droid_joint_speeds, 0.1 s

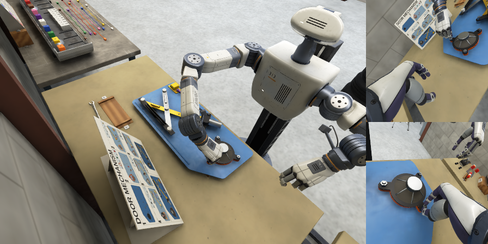R joints 93 15 -97 69 130 -72 -73, 545 31 59, -1 0 -100, -48 87 0, 1, tips 15 35 124, 16 58 126, 7 45 63, -10 42 56, -22 41 51. L joints 58 87 -37 131 90 -71 21, 421 299 162, 0 -1 -100, -91 42 0, 47, tips 15 -16 124, 24 -78 125, 6 -78 125, -10 -41 66, -21 -39 60. Torso joints 616. Base. Camera 943 270 826, -43 -47 -77, -79 62 6

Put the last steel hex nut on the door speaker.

[0.00, 0.00, 0.00, -0.01, 0.00, 0.00, 0.00, 1.00, 0.000, 0.000, 0.000, 0.000, 0.000, 0.000, 0.000, 0.000, 0.000, 0.000, 0.000, 0.000, 0.000, 0.000, 0.000, 0.00, 0.00, 0.00, 0.00, 0.00, 0.00, 0.00, 0.52, 0.000, 0.000, 0.000, 0.000, 0.000, 0.000, 0.000, 0.000, 0.000, 0.000, 0.000, 0.000, 0.000, 0.000, 0.000, 0.000, 0.000, 0.000, 0.00]
